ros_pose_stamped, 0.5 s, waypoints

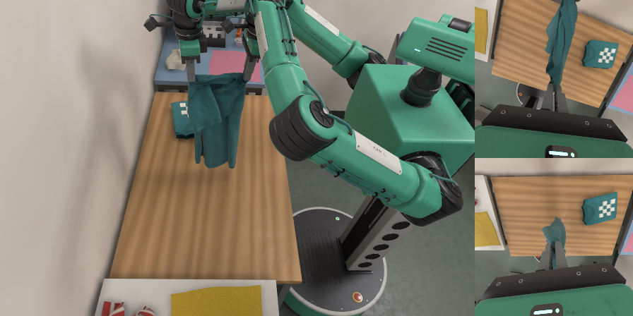R 654 -88 469, 1 1 -100, 16 -99 -1, 7. L 495 -113 461, 16 3 -99, 15 -99 -1, 4. Base. Camera 567 662 999, -5 -65 -76, -100 2 5
right_pose: {position: {x: 0.6539, y: -0.0885, z: 0.4690}, orientation: {x: -0.997, y: -0.078, z: -0.003, w: 0.003}}
right_gripper: {position: 0.0074}
left_pose: {position: {x: 0.4952, y: -0.1134, z: 0.4607}, orientation: {x: -0.994, y: -0.074, z: -0.081, w: 0.011}}
left_gripper: {position: 0.0044}
base: {forward: 0.0000, left: 0.0000, turn_left: 0.000}

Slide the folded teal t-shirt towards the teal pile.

right_pose: {position: {x: 0.6567, y: -0.0941, z: 0.4670}, orientation: {x: -0.997, y: -0.078, z: -0.003, w: 0.005}}
right_gripper: {position: 0.0071}
left_pose: {position: {x: 0.4977, y: -0.1192, z: 0.4583}, orientation: {x: -0.994, y: -0.078, z: -0.080, w: 0.016}}
left_gripper: {position: 0.0000}
base: {forward: 0.0391, left: -0.1117, turn_left: 0.030}
